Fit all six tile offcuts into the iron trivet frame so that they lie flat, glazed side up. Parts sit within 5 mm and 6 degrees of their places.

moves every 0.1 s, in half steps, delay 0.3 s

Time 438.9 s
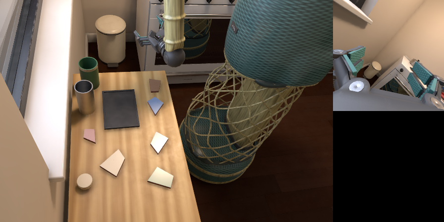C552 R501690512450508586577457548112e519571496

hold
B500500506
B500500520
R500500497 B500500537
B500500552
R501500494 B500500559
B500500559
B500500552
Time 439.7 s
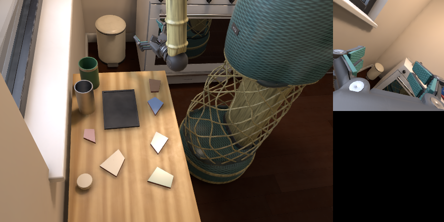C552 R501690501444508582573457554112e520571489

B500500538
R500498503 B500500519
hold
R499500506
hold
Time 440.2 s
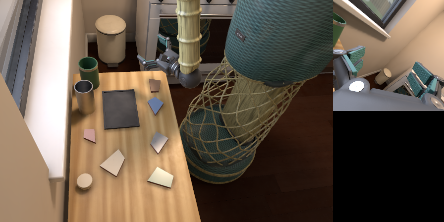C552 R505690475430508571562457566112e526571466

hold
R504504495490494497496
R506508491480486492488
R510514486470480485500
R512522482460474479491
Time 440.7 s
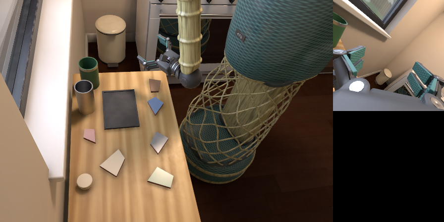C552 R505690475429508570561457567112e526571465

R511526477455472475500
R510530476454472469496
R509532474457474464500
R506532474460476462500e432488615
R505534472465478461500e427502618
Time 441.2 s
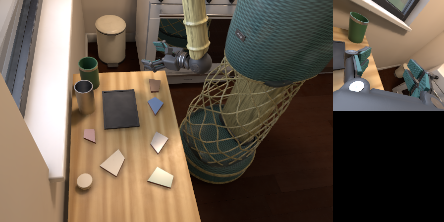C552 R508695470421541545538475589090e522562477

R506536474472480461500
R505540479480486468500
R502542486487490478500
R500534493493494487500
R500522497
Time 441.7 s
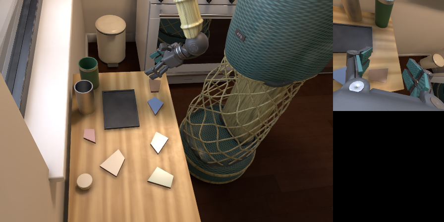C552 R510704463436576512514496599088e506560505

R500510500499500498500
R501504502
hold
hold
hold
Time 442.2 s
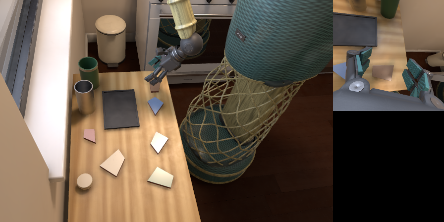C552 R510711462442581506511500599089e499566511

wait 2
R503514498
R507528495
R507536493501500502500
R507536493501498502500
R507532495
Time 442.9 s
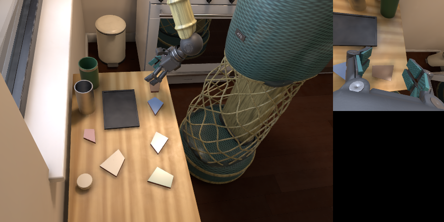C552 R510712462442581506511500599088e498567510

R504528499
R500524500
R500520500
R500512500
R503506500
